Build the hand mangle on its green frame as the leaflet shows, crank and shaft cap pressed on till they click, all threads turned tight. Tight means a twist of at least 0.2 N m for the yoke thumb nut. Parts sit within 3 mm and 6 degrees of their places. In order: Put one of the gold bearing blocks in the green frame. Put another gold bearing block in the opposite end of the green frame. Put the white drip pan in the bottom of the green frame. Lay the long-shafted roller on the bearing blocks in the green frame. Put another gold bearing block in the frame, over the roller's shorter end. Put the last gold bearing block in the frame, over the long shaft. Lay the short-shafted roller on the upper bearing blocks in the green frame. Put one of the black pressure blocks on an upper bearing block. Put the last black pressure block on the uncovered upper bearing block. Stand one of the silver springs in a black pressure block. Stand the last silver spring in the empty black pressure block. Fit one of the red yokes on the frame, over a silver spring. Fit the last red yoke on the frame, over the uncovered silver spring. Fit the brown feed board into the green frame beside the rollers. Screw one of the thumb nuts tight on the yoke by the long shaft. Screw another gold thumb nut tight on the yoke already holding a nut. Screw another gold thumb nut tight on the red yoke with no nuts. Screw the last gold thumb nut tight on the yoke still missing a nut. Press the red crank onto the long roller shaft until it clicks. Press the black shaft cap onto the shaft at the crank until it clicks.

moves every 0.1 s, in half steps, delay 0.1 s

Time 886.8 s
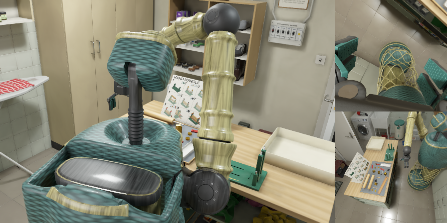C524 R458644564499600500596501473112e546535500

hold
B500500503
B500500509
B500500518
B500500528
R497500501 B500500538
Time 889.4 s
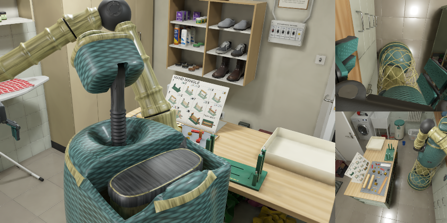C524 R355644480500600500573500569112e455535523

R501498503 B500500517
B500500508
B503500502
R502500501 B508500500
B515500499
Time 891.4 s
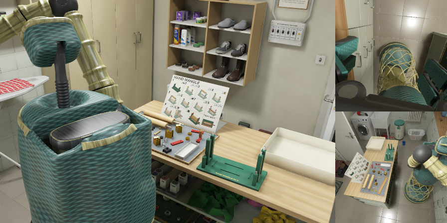C524 R292644538500600499570501571112e390535584

B573500501
B571500500
B568500500
B566500500
B563500500
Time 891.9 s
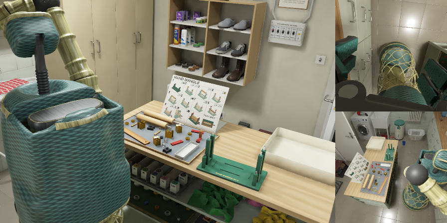C524 R264644565500600499570501571112e363535611

B559500500
B554500501
B550500501
B545500500
B539500500
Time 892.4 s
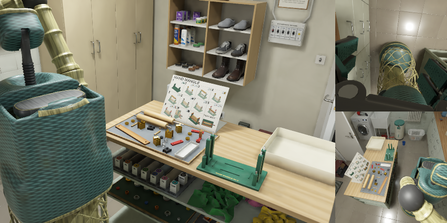C524 R244644585500600499570501571112e343535631

B533500500
B527500500
B520500500
B513500500
B507500500
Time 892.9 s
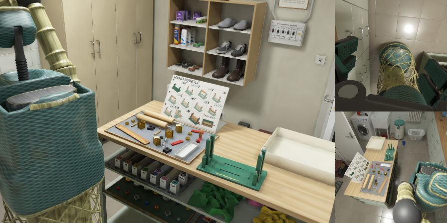C524 R234644594500600499570501571112e333535640

B502500498
B500500494
B499500487
B499500481
B500500475
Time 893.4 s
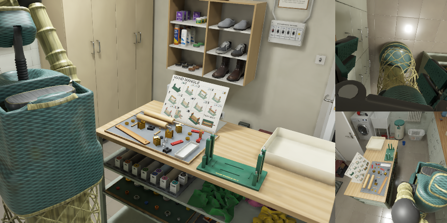C524 R236644599500600499572500569112e336535641

R502500501 B500500470
B500500464
B500500458
B500500453
B500500448
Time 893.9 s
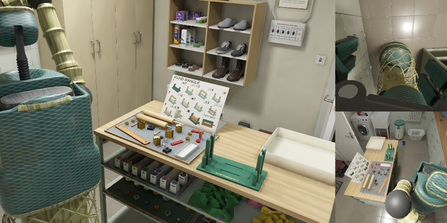C524 R244644616500600499581500558112e349535644

B500500443
R502500501 B500500439
B500500435
B500500430
R500498500 B500500427
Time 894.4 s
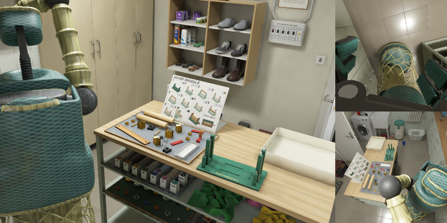C524 R263644642500600499593500537112e372535644

B500500425
B500500422
B500500419
B500500417
B500500416
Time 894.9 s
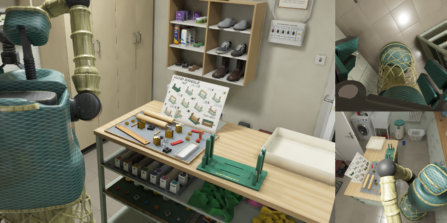C524 R294644666499600499600501508112e399535637

R500500500 B500500415
B500500415
B500500414
B500500414
B500500415
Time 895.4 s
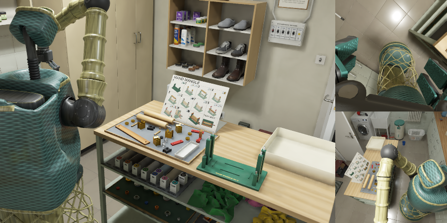C524 R335644681499600500597501476112e425535620

B500500416
B500500417
B500500419
B500500422
B500500424
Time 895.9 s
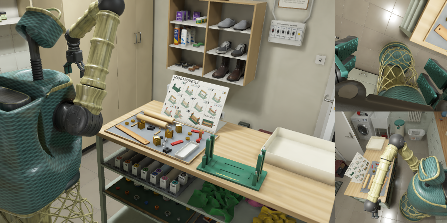C524 R377644683499600500585501448112e443535597

R498500499 B500500428
B500500431
B500500434
B500500439
B500500443
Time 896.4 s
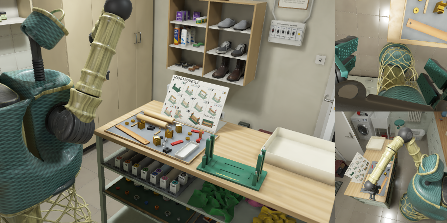C524 R410644674499600500569501428112e453535574

B500500448
B500500453
R497500501 B500500458
B500500463
B500500470
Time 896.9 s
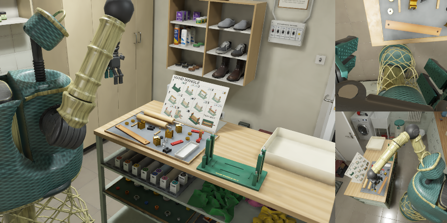C524 R430644664499600500556501417112e455535558

B500500476
R499500502 B500500481
B500500487
R497500501 B500500493
hold
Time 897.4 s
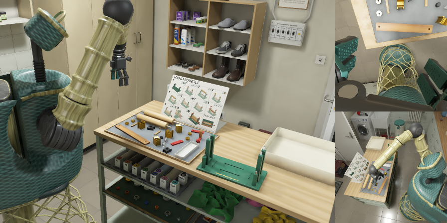C524 R437644660499600500550501414112e455535553

hold
hold
hold
R511508506500498500460
R522522514500494500460
R535554523500488500460
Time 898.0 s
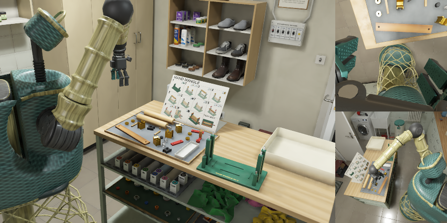C524 R438645661499600500551501414107e457536554

R544582527500484500460e540542548
R548596529500482500469e547552553
R548598529500482500500e544554554
R548598529501484498500e541556555
R548598529501484498500e539558552
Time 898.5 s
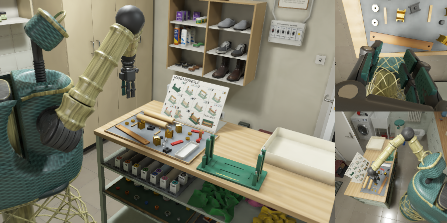C524 R450668668499600499564500423043e469549568

R548598529501482498500e539562552
R546596528501482498500e536562548
R544592527501482498500e532562546
R541586526501484498500e531560541
R529572517
